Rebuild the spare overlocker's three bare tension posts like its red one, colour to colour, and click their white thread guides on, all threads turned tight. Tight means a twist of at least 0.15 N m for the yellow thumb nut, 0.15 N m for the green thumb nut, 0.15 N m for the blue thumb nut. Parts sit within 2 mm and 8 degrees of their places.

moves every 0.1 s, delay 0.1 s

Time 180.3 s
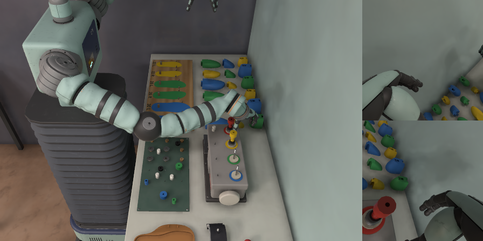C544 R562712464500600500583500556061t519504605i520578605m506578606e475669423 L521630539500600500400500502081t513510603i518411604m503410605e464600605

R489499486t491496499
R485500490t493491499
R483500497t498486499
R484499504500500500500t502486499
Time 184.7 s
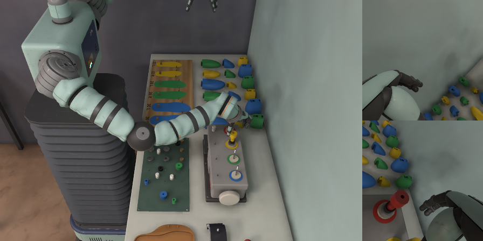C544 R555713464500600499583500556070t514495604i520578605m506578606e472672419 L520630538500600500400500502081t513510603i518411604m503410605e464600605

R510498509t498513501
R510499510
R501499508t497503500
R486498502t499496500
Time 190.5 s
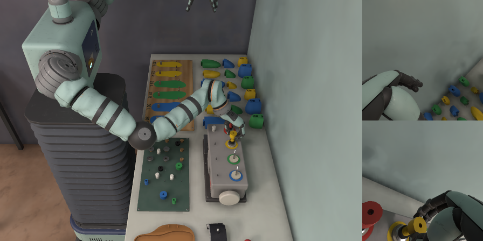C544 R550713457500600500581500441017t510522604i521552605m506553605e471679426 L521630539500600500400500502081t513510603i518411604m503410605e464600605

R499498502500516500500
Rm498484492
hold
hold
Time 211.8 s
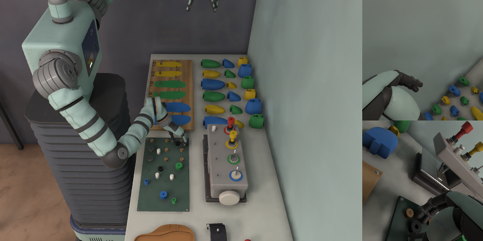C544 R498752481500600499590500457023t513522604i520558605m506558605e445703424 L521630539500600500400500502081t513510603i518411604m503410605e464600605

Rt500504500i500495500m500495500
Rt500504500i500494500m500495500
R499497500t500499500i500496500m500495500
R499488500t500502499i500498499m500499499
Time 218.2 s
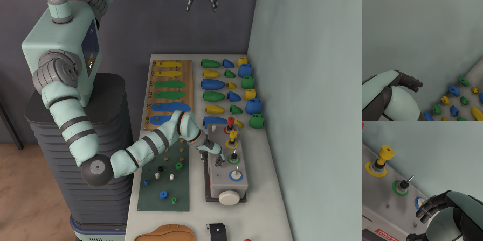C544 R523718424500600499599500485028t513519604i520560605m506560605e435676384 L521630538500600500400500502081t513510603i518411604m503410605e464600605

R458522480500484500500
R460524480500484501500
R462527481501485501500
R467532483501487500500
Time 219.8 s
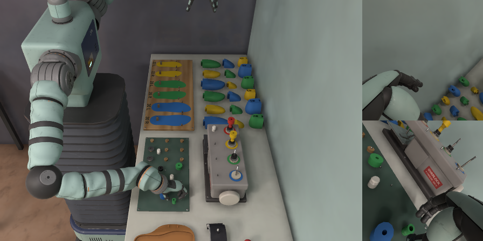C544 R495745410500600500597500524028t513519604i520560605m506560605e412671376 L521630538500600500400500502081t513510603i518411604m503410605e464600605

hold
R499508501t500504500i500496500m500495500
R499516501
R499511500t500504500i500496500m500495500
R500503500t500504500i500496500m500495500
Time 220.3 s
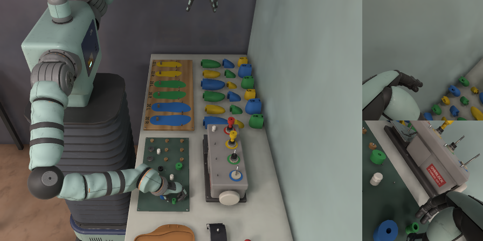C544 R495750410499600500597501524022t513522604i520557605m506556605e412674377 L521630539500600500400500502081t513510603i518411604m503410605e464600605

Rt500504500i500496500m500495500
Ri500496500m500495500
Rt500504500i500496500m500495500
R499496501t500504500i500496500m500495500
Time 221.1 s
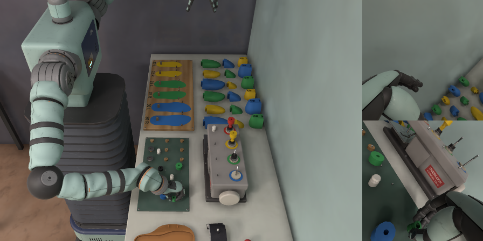C544 R496743410500600500597501524009t513526605i521548606m506547606e413670375 L521630538500600500400500502081t513510603i518411604m503410605e464600605

R528460517t500507498i499500499
R533462519i500498499m500497499
R536465520t500505499i500497499
R536466520
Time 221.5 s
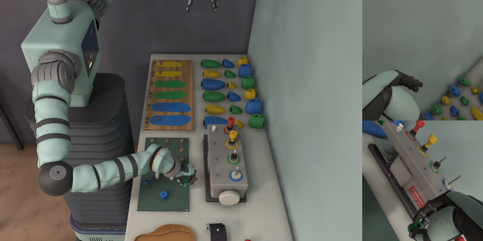C544 R509727417499600500597501524008t513528604i520550605m505547606e426667377 L521630539500600500400500502081t513510603i518411604m503410605e464600605

R536467521500500499500
R537468521
R539470522
R540474522
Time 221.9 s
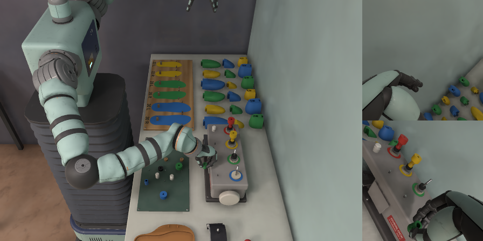C544 R527713426500600500597500524007t513528605i520549605m505547606e443667383 L521630538500600500400500502081t513510603i518411604m503410605e464600605

R541481523t500506498
R542488524
R534494520t500507498i499497499m500496498
R523498514
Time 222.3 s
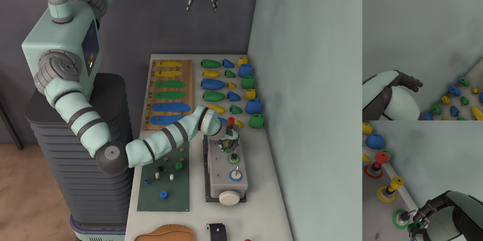C544 R545706436499600500597501525007t513528604i520549605m505547606e459667396 L521630539500600500400500502081t513510603i518411604m503410605e464600605

R511500507
hold
hold
hold
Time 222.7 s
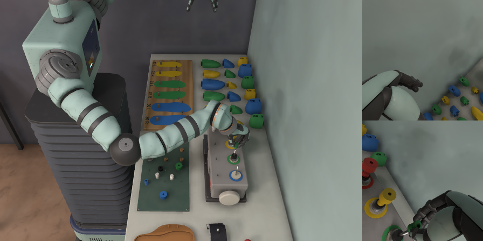C544 R550707439500600500597500524007t513528604i520549605m506547606e462667399 L521630539500600500400500502081t513510603i518411604m503410605e464600605

hold
hold
hold
R499499500
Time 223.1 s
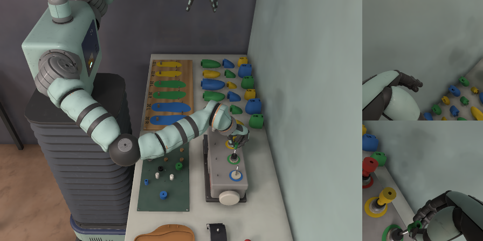C544 R550707438500600500597500524007t513528604i520549605m506547606e462667399 L521630539500600500400500502081t513510603i518411604m503410605e464600605

hold
R499498500
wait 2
R499501500
R499504499
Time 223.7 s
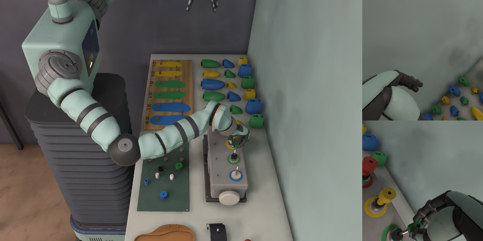C544 R550707438500600500597500524007t513528604i520549605m506547606e462667399 L521630539500600500400500502081t513510603i518411604m503410605e464600605

R499504500
R499503500
R499504500
R499505501
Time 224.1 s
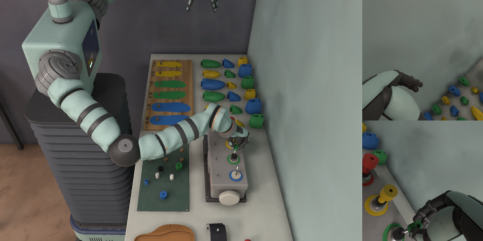C544 R550709438500600500597500524007t513528604i520549605m506547606e462668399 L521630539500600500400500502081t513510603i518411604m503410605e464600605

R499509501
R499512500
R498512500
R498510500
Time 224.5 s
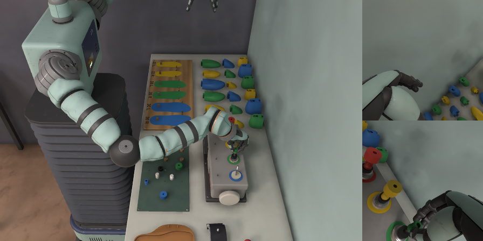C544 R550714438500600500597500524007t513528604i520549605m506547606e461671400 L521630539500600500400500502081t513510603i518411604m503410605e464600605

R499505500
R499501501
hold
hold
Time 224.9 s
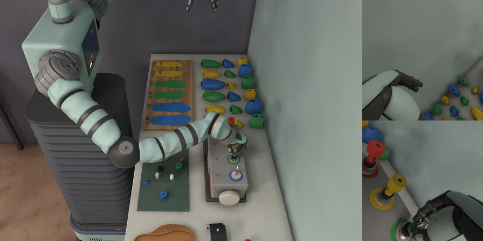C544 R550717438500600500597500524007t513528604i520549605m506547605e461672401 L521630539500600500400500502081t513510603i518411604m503410605e464600605

hold
hold
hold
R498497500
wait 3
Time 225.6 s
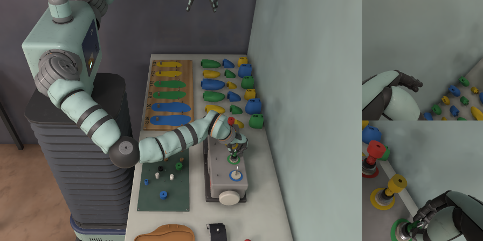C544 R550717438500600500597500524007t513528604i520549605m506547605e461671400 L521630539500600500400500502081t513510603i518411604m503410605e464600605

R499499501t500503499i500498499m500498499
R499500501t500501500i500499500m500499500
Rt500499500i500501500m500501500
Rt500499500i500502500m500502500
Rt500498500i500503500m500503500
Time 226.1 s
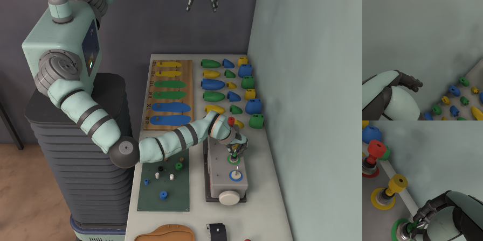C544 R550717438500600500597500524010t513526605i520550605m506548606e461672400 L521630539500600500400500502081t513510603i518411604m503410605e464600605

R499497500t500497500i500503500m500503500
R499495500t500492500i500508500m500511500
R499492500t500487500i500513500m500515500
R498484501t500489500m500514500
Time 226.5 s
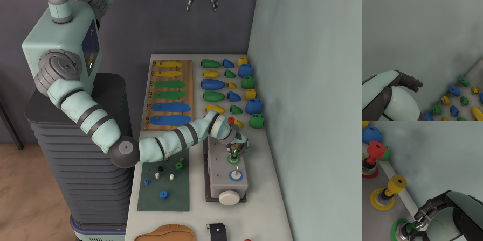C544 R550716438500600500597500524026t513519605i520558605m506557606e461671400 L521630539500600500400500502081t513510603i518411604m503410605e464600605

R496477501
R483478503
R467484507t500499500
R456495509
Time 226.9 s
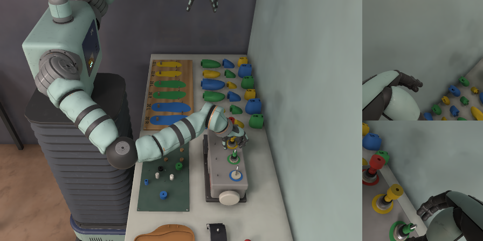C544 R543708440500600500597500524040t513513605i520565605m506566606e457668395 L521630539500600500400500502081t513510603i518411604m503410605e464600605

R450507510
R448514510
R449517510
R452520510
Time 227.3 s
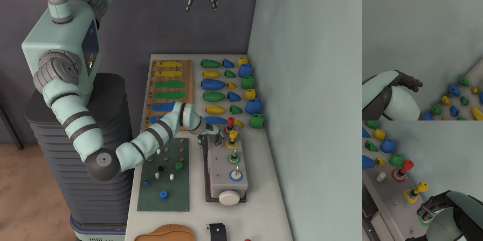C544 R521713444501600500597499524040t513512605i520565605m506566606e445671387 L520630539500600500400500502081t513510603i518411604m503410605e464600605

R454524510
R459531509
R466538507
R475544506
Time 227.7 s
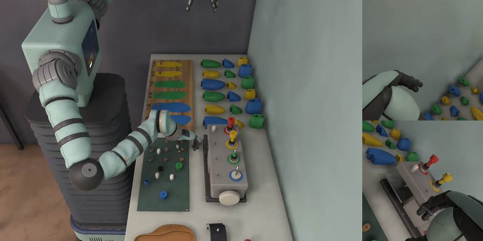C544 R504727448500600500597500524040t513513605i520565605m506566606e433679385 L521630539500600500400500502081t513510603i518411604m503410605e464600605

R484546504
R491539502
R496527501
R499513500
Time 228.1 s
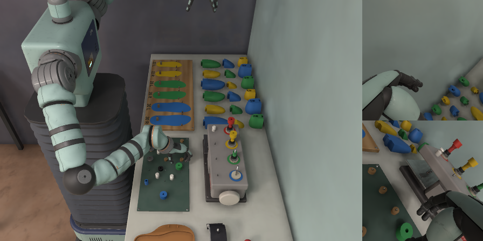C544 R499744449500600500597500524040t513513605i520565605m506566606e428687389 L521630539500600500400500502081t513510603i518411604m503410605e464600605

R499503500
hold
hold
R500507500t500504500i500497500m499496500
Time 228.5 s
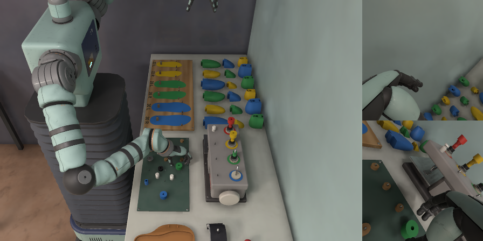C544 R499746449500600500597500524040t513513605i520565605m506566606e427688389 L521630539500600500400500502081t513510603i518411604m503410605e464600605

R500516500t500506500i500495500m499494500
R499511501
R499502501t500505500i500495500m500494500
Rt500505500i500495500m500494500
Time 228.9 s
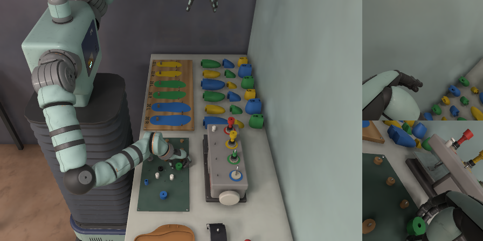C544 R499750449500600500597500524029t513518605i520560605m505560606e427690390 L521630539500600500400500502081t513510603i518411604m503410605e464600605

Rt500505500i500495500m500494500
Rt500505500i500495500m500494500
R499497500t500501499i500495500m500494499
R499489500t500503499i499499500m500498499
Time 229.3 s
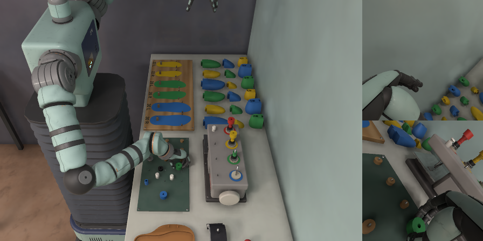C544 R499750449500600500597500524021t513521605i521555606m505554606e427690390 L521630539500600500400500502081t513510603i518411604m503410605e464600605

R500478500t500509498i499498499m500497498
R503466500500499500500t501515496i499496498m500495497
R507457499500497500500t501516496i499494498m500493497
R517457497500493500500i499493498
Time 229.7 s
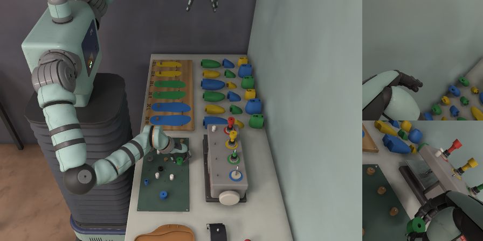C544 R501737448500600500596500526019t513523604i520555605m505554605e430684387 L521630539500600500400500502081t513510603i518411604m503410605e464600605

R528461495500490500500
R534464493500488500500
R535465493500487500500
R536467493500486500500
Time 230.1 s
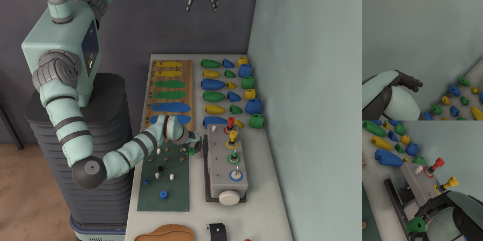C544 R515721445500600500590500543019t513523604i520555605m505554605e441671384 L521630539500600500400500502081t513510603i518411604m503410605e464600605

R537468493500485500500
R539471492500485500500
R541476492500485500500
R543483492500486500500
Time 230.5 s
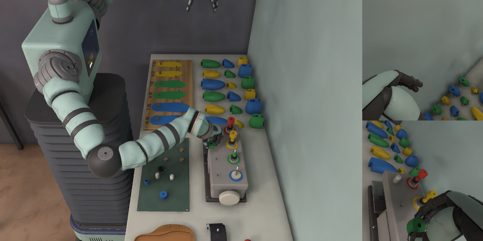C544 R533709441499600500578501562019t513523604i520555605m505554605e454663389 L521630539500600500400500502081t513510603i518411604m503410605e464600605

R543489492500488499500
R535495494500489499500
R523499496499491499500
R510500498499495499500
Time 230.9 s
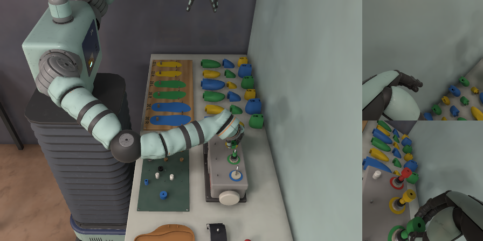C544 R549707438500600500566500575019t513523604i520555605m505554605e465662400 L521630539500600500400500502081t513510603i518411604m503410605e464600605

R501499500
hold
hold
R499499500
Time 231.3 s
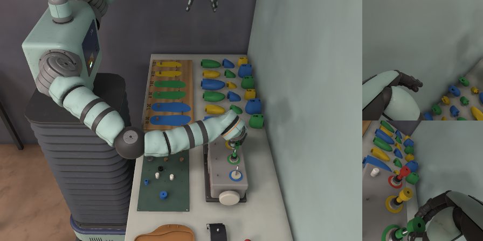C544 R550707438500600500566500576019t513523604i520555605m505554605e466662401 L520630539500600500400500502081t513510603i518411604m503410605e464600605

hold
R499500501
R499503501
R499504501
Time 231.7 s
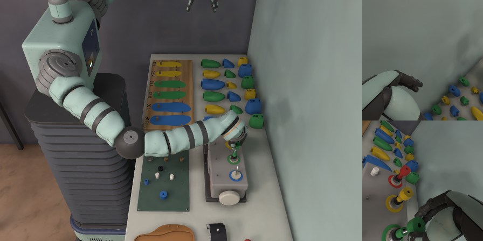C544 R550708438500600500566500575019t513523604i520555605m505554605e466663401 L521630539500600500400500502081t513510603i518411604m503410605e464600605

R499503500
R499503500
R499504500
R498505500
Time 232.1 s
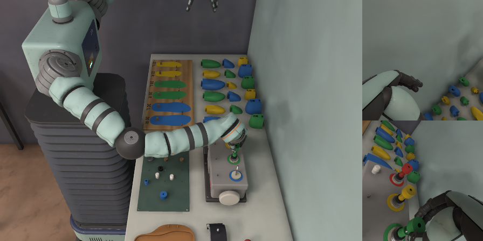C544 R550710438500600500566500575019t513523604i520555605m505554605e466664402 L521630539500600500400500502081t513510603i518411604m503410605e464600605

R498503500
R499501501
hold
hold
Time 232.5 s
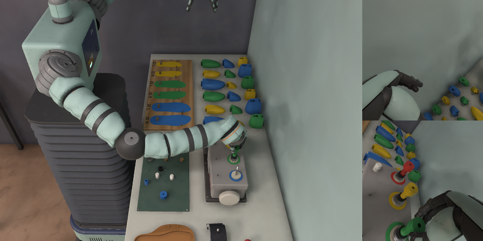C544 R550712438500600500566500575019t513523604i520555605m505553605e466665402 L521630539500600500400500502081t513510603i518411604m503410605e464600605

hold
R499499501500505500500t502511497i499495499m500495498
R499499501500511500500t500504499i500498499m500498499
R499498500500514500500t500499500i500501500m500501500
R499498500500514500500i500502500m500501500
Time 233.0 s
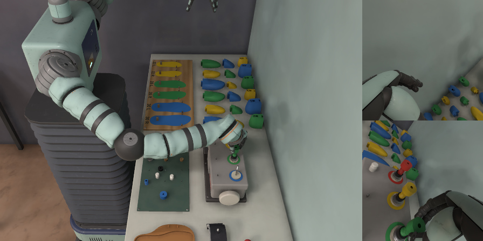C544 R550712438500600500573500568020t512522604i520555605m506554605e465664400 L521630539500600500400500502081t513510603i518411604m503410605e464600605

R499499501500511500500t501498500i500502500m500502500
R499498501500507500500t501498500i500503500m500503500
R498498501500504500500t501495500i500506500m500507500
Rt501489500i500511501m500512500
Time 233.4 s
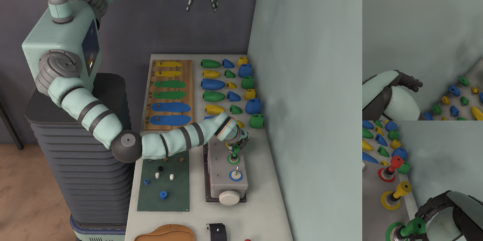C544 R550712438500600500583500557026t512519605i520558605m506557605e464664399 L521630539500600500400500502081t513510603i518411604m503410605e464600605

R500498502t500485500i500515500m500516500
R503497504t500484500i500516500m500517500
R506498505t500490500
R507499507
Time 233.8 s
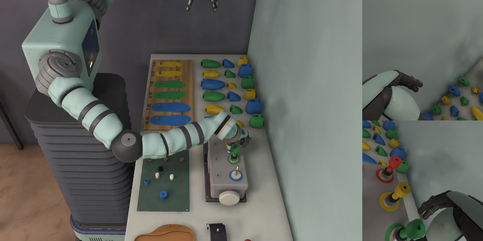C544 R551711439500600500583501556058t513504605i520574605m506574606e465664401 L521630539500600500400500502081t513510603i518411604m503410605e464600605

R507499512
R507498517
R508498516
R509497512500500499500
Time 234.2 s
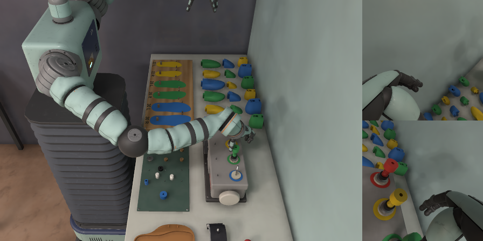C544 R555712445499600500583501556070t513495604i520578605m506578605e469664406 L521630539500600500400500502081t513510603i518411604m503410605e464600605

R512497508t498508501
R514499502t496509501
R512499495t493509501
R508499489t491508500
